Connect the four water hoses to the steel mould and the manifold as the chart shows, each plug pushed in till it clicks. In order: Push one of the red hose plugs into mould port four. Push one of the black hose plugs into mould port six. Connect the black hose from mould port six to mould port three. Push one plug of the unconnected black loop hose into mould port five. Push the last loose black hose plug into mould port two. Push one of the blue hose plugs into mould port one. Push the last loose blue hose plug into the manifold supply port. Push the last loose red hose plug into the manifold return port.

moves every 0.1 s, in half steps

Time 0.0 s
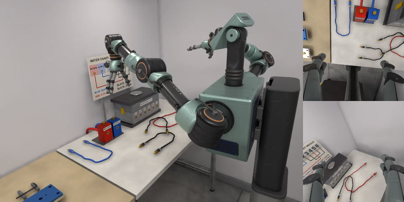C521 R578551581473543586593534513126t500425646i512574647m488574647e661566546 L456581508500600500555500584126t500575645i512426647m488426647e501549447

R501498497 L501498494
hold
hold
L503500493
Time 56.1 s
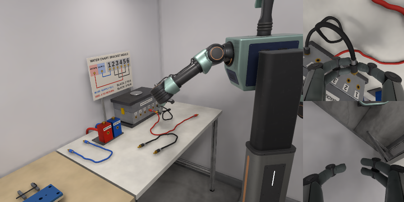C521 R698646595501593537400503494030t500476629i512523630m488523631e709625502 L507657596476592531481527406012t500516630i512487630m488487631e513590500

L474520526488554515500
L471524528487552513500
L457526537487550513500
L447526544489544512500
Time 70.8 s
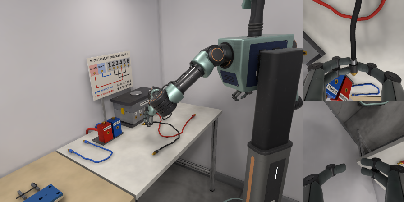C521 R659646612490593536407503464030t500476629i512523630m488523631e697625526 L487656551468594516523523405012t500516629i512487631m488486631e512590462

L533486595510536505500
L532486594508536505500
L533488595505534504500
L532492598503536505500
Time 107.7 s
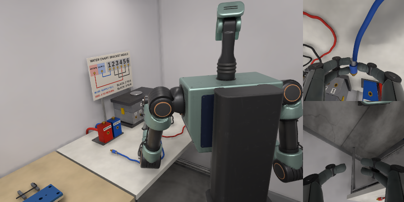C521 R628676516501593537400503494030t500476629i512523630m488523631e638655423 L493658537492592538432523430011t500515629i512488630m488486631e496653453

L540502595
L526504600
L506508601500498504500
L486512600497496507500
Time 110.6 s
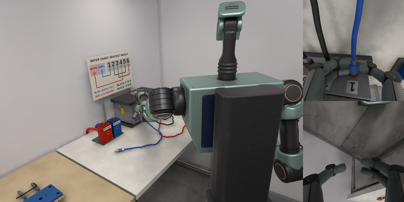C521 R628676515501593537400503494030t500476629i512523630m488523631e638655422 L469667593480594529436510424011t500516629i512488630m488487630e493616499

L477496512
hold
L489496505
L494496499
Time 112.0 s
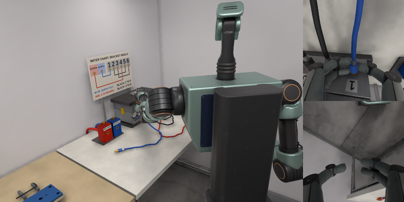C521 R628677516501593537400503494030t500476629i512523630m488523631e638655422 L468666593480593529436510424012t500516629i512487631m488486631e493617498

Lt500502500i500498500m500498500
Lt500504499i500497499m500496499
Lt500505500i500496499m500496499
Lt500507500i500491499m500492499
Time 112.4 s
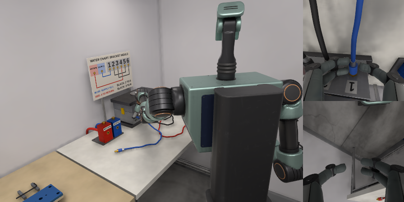C521 R628677516501593537400503494030t500476629i512523630m488523631e638655422 L469666593480594529436510424021t500521629i512483630m488482630e494618497

Li500493500m500494500
Lt500503500
hold
L502494496
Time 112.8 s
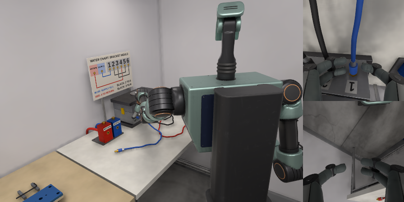C521 R628677516501593537400503494030t500476629i512523630m488523631e638655422 L469666593480594529436510424030t500525629i512478630m488477630e494618497

L507478493
L513460487
L516440473503498498500
L517430456507492496500
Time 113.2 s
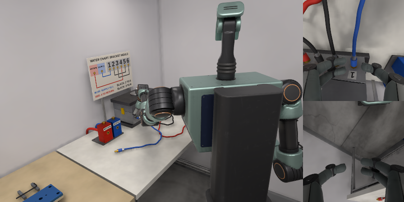C521 R628677516501593537400503494030t500476629i512523630m488523631e638655422 L471659590480593530436511424030t500525629i512478630m488477630e494621495

L499440436511486491500
L482458421516480487500
L472472409516476485500
L469480404515474483500
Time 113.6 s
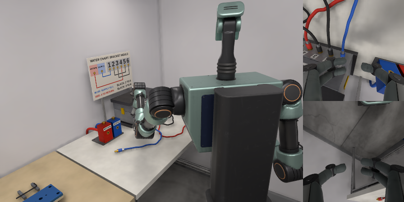C521 R628677516501593537400503494030t500476629i512523630m488523631e638655422 L468648573484591539451526417030t500525629i512478630m488477630e486633483

L466484400514472484500
L468488402508470487500
L468492399504468488500
L469498401502468489500
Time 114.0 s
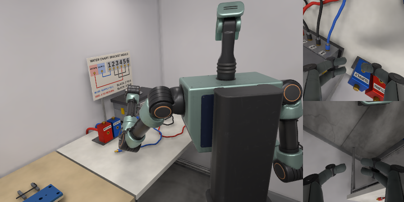C521 R628677516501593537400503494030t500476629i512523630m488523631e638655423 L461646552483590541473536411030t500525629i512478630m488477630e469638464

L468506402497468492500
L468516406491468494500
L469528408488468496500
L473536415486470500500
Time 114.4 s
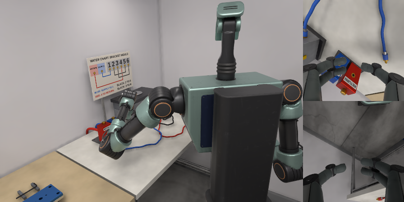C521 R628676516501593537400503494030t500476629i512523630m488523631e638655423 L454651532477592531495531405030t500525629i512478630m488477630e452631446

L475546421481470503500
L479552430478472507500
L479560435478472510500
L483560440479476509500
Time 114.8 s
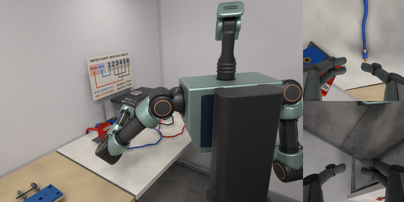C521 R628677516501593537400503494030t500476629i512523630m488523631e638655423 L449664517468594511514517402030t500525629i512478630m488477630e451632437

L488554453484482508500
L493540471492488505500
L496524486495494503500
L498508494
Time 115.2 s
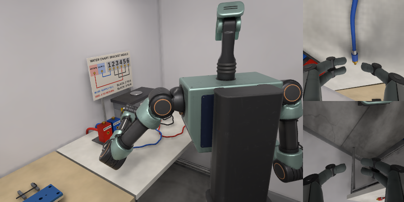C521 R628676516501593537400503494030t500476629i512523630m488523631e638655423 L447671512464593503521511403030t500525629i512478630m488477630e455636434

hold
L502498499
hold
hold
L501480497
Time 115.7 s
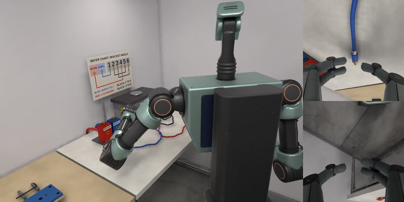C521 R628676516501593537400503494030t500476629i512523630m488523631e638655423 L447671512464593503521511403030t500525629i512478630m488477630e455636434

L501460497503500498500
L499444498509502496500
L500438496517502494500
L497446495517504494500
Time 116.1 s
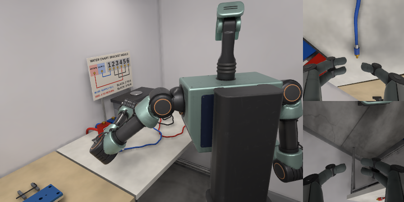C521 R628677516501593537400503494030t500476629i512523630m488523631e638655423 L447661512466594509520517404030t500525629i512478630m488477630e444624432

L500462496516504495500
L506480498510502493500
L509490499
hold
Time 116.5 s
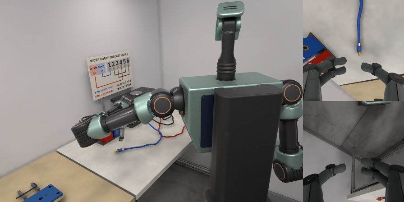C521 R628676516501593537400503494030t500476629i512523630m488523631e638655423 L447656511469594517519523405030t500525629i512478630m488477630e433603429

hold
hold
hold
L501498497
L499498498
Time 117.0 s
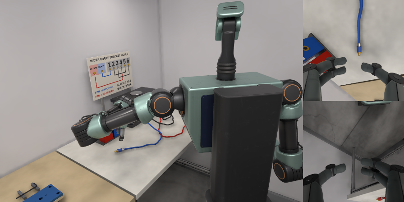C521 R628676516501593537400503494030t500476629i512523630m488523631e638655423 L447656512470594517519523405030t500525629i512478630m488477630e433603429

hold
L501498497
hold
hold
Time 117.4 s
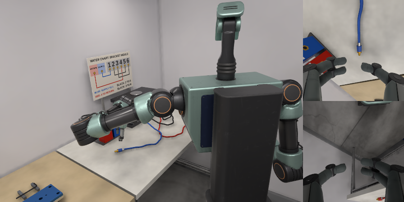C521 R628676516501593537400503494030t500476629i512523630m488523631e638655423 L447656512470594517519523405030t500525629i512478630m488477630e433602429

B501499501
B507492508
B517481518
B528470529
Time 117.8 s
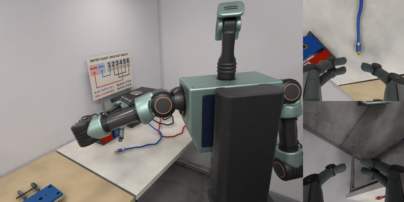C521 R627676520500593538400504492030t500476629i512523630m488523631e642655428 L447656511470594517522524405030t500525629i512478630m488477630e436602429

B535463536
B537461538
B533465534
B525474526
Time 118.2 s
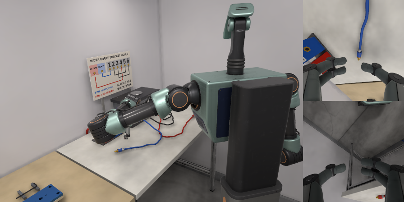C521 R633677543496593537402503481030t500476629i512523630m488523631e654655452 L454656515468594513532523408030t500525629i512478630m488477630e450602431

B512487514
hold
hold
hold
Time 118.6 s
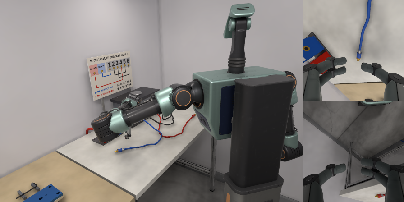C521 R632676547495593537402503479030t500476629i512523630m488523631e657655456 L454656515468594512534523409030t500525629i512478630m488477630e452601431

hold
hold
hold
hold
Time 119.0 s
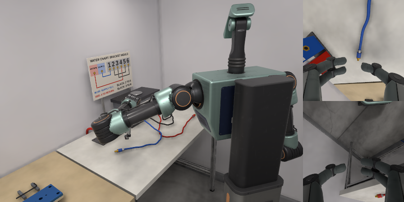C521 R632677547495593537402503479030t500476629i512523630m488523631e656655457 L454656515468594512534523409030t500525629i512478630m488477630e452602431

hold
hold
L501498497
L495506496495504503500
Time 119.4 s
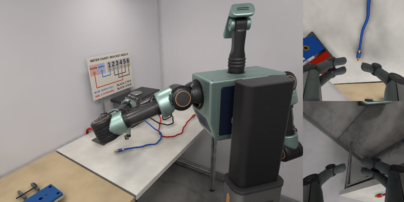C521 R632676547495593537402503479030t500476629i512523630m488523631e656655457 L453656515468594512534523409030t500525629i512478630m488477630e452601431

L488516493491508504500
L480534491484514505500
L475548487480516506500
L484552489484512505500
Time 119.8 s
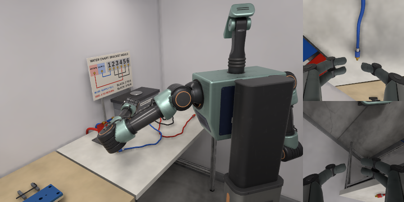C521 R632676547495593537402503479030t500476629i512523630m488523631e656655457 L450662514466594506526516405030t500525629i512478630m488477630e458616432

L493540493491506504500
L500524496
L502508499
L502500499
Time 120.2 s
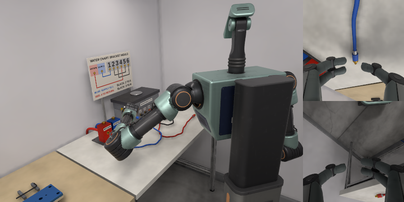C521 R632676547495593537402503479030t500476629i512523630m488523631e656655457 L448670512465594502522510403030t500525629i512478630m488477630e463623432

hold
hold
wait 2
L503498501
hold
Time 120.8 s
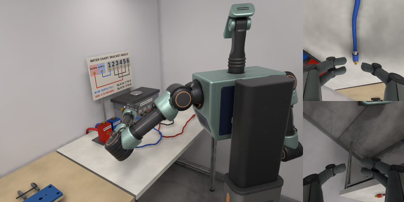C521 R632676547495593537402503479030t500476629i512523630m488523631e656655457 L448670513465593502522510403030t500525629i512478630m488477630e463624433

hold
hold
L497506495
L491518494500502500500
L490534495
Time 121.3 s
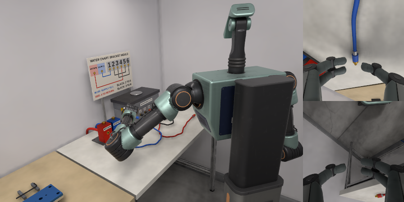C521 R632676547495593537402503479030t500476629i512523630m488523631e656655457 L447672512465593502522510403030t500525629i512478630m488477630e464624432

L492544495t500496500i500502500m500503500
L498540497t500496499m500502499
L500528500t500497500m500502500
L502514499t500497499i500502499m500502499
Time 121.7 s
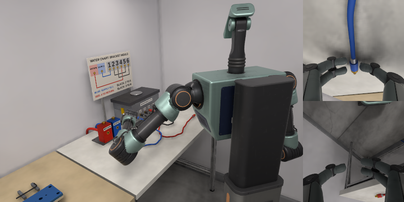C521 R632676547495593537402503479030t500476629i512523630m488523631e656655457 L446681512465594502521510403025t500521629i512479630m488479630e468629431

Lt500500501i500501501m500501501
Lt500498500i500503500m500502500
Lt500499501i500502501m500502501
Lt500496500i500505500m500505500
Li500505500
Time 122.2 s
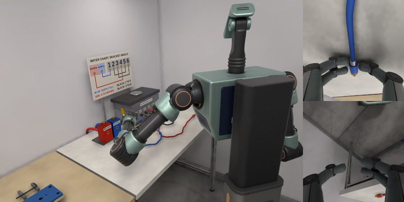C521 R632676547495593537402503479030t500476629i512523630m488523631e656655457 L446681512465594502521510403020t500519629i512482631m488482630e468629431

Lt500496500i500505500m500505500
Li500505500m500505500
Lt500502500i500499500m500505500
Lt500498498i500502498m500502499
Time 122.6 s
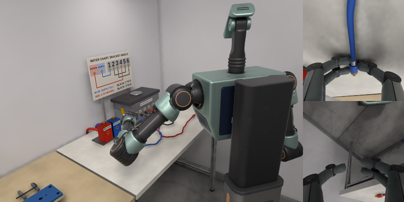C521 R632676547495593537402503479030t500476629i512523630m488523631e656655457 L446681512465593502521510403014t500517630i512486631m488487631e468629431

Lt500492495i500507496m500505497
Lt500486492i500511494m500508494
Lm500510494
Lt500486492i500511495m500512494
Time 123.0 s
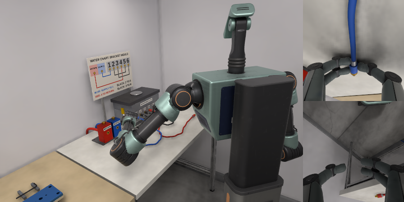C521 R632676547495593537402503479030t500476629i512523630m488523631e656655457 L446681512465593502521510403012t500516629i512488630m488486630e468629431

hold
Li500511495
Lt500485491i500512494
hold
L502496499
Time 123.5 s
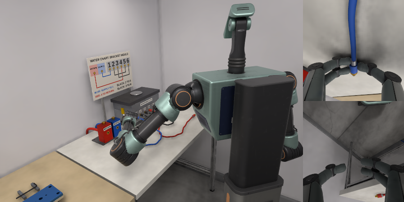C521 R632676547495593537402503479030t500476629i512523630m488523631e656655457 L446681512465593502521510403012t500516629i512488630m488486631e468629431

L502482499
L500466500
L502448499
L502438499
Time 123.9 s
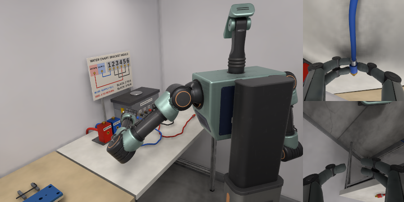C521 R632676547495593537402503479030t500476629i512523630m488523631e656655457 L446677512465593502521510403012t500516630i512488630m488486631e464625431

L501444497
L502458496
L503478498
L502490499
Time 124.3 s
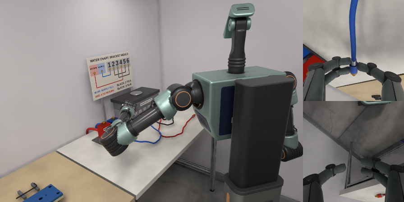C521 R632676547495593537402503479030t500476629i512523630m488523631e656655457 L446666512464593502521510403012t500516630i512488630m488486631e459617432

hold
hold
L504488507504508500500
L508474516506518498500
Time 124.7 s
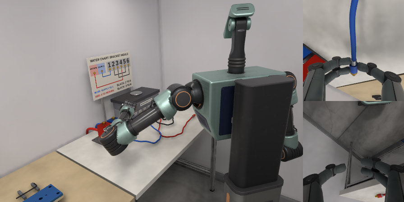C521 R632676547495593537402503479030t500476629i512523630m488523631e656655457 L446665513465594504519511403012t500516630i512488630m488486631e458615431

L513460527508528497500
L518454539509538496500
L519456545509544499500
L520462549508548502500
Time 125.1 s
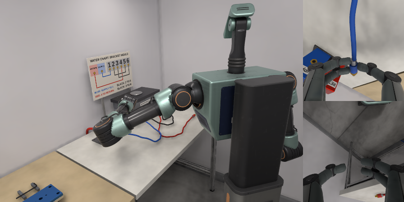C521 R632676547495593537402503479030t500476629i512523630m488523631e656655457 L449657521469593518494517402012t500516630i512488630m488486631e454606432

L520478554502550503500
L523498557497550507500
L523520561494550506500
L520536564493552507500
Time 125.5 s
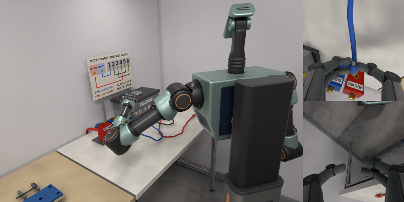C521 R632676547495593537402503479030t500476629i512523630m488523631e656655457 L453656533475593528458516411012t500516630i512488630m488486631e463624441

L502544565494544506500
L481542562496532505500
L469530548497518502500
L470516531498508501500
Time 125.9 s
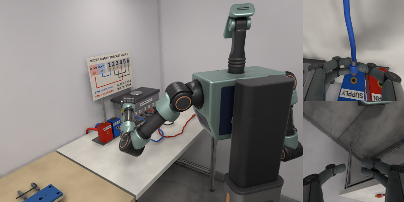C521 R632677547495593537402503479030t500476629i512523630m488523631e656655457 L451665547480593530437511423011t500516630i512488630m488486631e474635455

L479504516501502502500
L492500505
hold
hold
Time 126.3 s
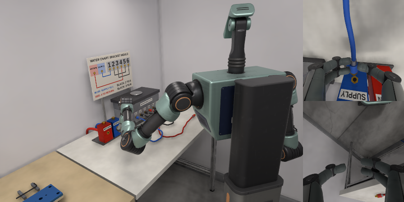C521 R632676547495593537402503479030t500476629i512523630m488523631e656655456 L448666549480593530436511424011t500516630i512488630m488486631e474635457

hold
L489496505
L474496512
L475496514
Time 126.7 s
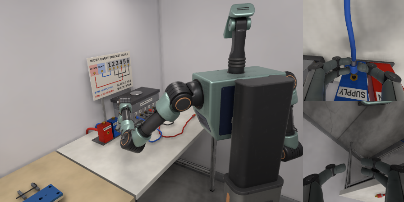C521 R632676547495593537402503479030t500476629i512523630m488523631e656655457 L444666551480593530436511424011t500516630i512488630m488486631e474635459

L483496511
L487496509
L487496509
L485498510
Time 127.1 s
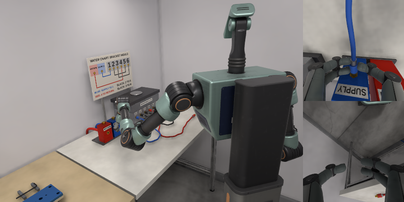C521 R632676547495593537402503479030t500476629i512523630m488523631e656655457 L441666553480593530436511424012t500516630i512488630m488486631e474634462

L483496514
L481496515
L476496515
L480498513
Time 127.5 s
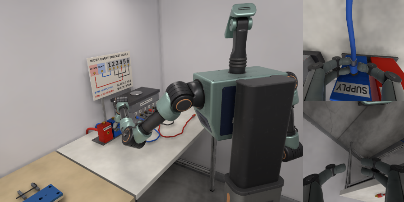C521 R632676547495593537402503479030t500476629i512523630m488523631e656655457 L440666555481594529436511424012t500516629i512488630m488486631e474633465

L485496510
L492496505
L498496501
L502496496
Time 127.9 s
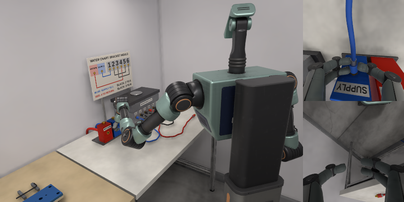C521 R632676547495593537402503479030t500476629i512523630m488523631e656655457 L440666555480593530436511424012t500516630i512488630m488487631e474633465

L506496494
L506498494m500513493
Lt500488493i500510495m500511494
hold
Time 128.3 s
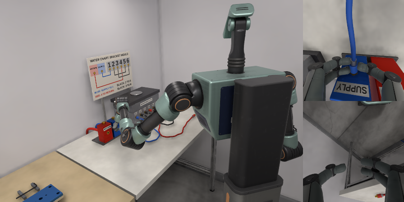C521 R631677547495593537402503479030t500476629i512523630m488523631e656655457 L440666555480593530436511424012t500516630i512488630m488487631e474633464

L507496496t500486492i500511495m500512494
R504496500 Lt500486491i500512494m500512493
R513484506501506502500 L507498496t500491494i500506496m500507495
R527470516499514503500 L508494495t500501499i500497499m500498498
R546454527500524504500 L512480490t500507500i500490500m500491499
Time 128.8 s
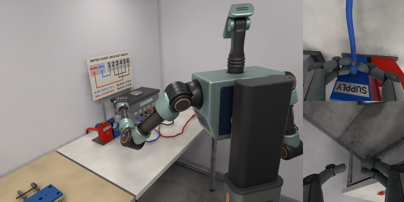C521 R634673549496593537401502484030t500476629i512523630m488523631e662655461 L440666554480593530436511424012t500516629i512487630m488486631e474633463

R560442537500530504500 L522460486t500509500i500489500m500490500
R568440542502534506500 L532438484501504502500m500492501
R568444546502536506500 L545428485501508502500t500503500i500496500
R572454549503538508500 L564436496502514506500i500499500m500499500
